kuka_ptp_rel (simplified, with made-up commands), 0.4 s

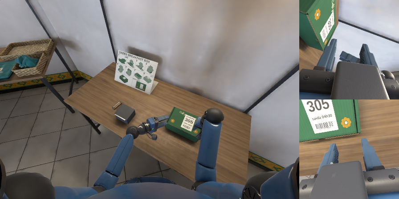R joints 14 -2 125 -2 -115 13, 411 -305 183, 12 -7 -99, -47 -88 0, 50. L joints -22 -5 96 76 -43 18, 476 -103 192, 43 -89 -16, 18 -9 98, 50. Torso joints 761. Base. Camera 105 0 880, 62 0 -79, 0 -100 0

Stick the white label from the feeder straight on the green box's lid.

END
